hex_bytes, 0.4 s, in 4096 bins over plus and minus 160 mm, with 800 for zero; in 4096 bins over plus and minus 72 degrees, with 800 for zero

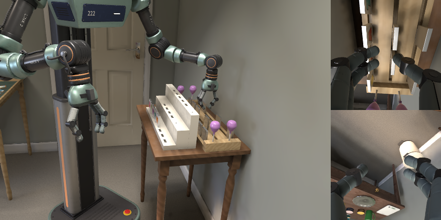R -205 365 708, 17 98 -12, 57 0 82, 56, tips 0 -37 145, 12 36 146, -12 36 146. L 246 479 1300, -4 100 0, 98 4 21, 21, tips 0 20 146, 12 -18 147, -12 -18 147. Base. Camera 630, 2 37 93, 100 -6 0

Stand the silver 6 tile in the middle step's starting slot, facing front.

8008008008008008008D48008008008008008008008008007F286D90E808800900D5D800800800800800800800800800800800800
